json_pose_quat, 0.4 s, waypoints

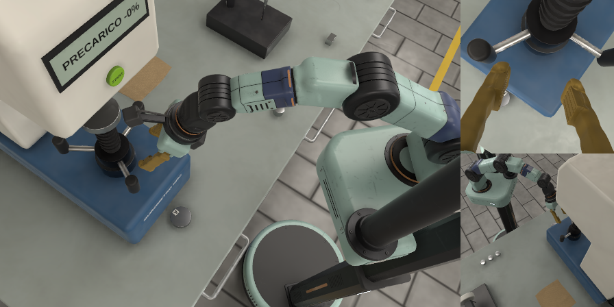R 174 484 1093, 18 44 -88, 93 -37 1, 56. Camera -152 468 1712, 42 -18 -89, -20 -97 10
{"arm": {"position": [0.174, 0.484, 1.093], "rotation": [0.135, -0.802, -0.545, -0.206], "gripper": 0.056}}

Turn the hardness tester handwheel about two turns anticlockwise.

{"arm": {"position": [0.115, 0.519, 1.079], "rotation": [0.161, -0.827, -0.450, -0.298]}}
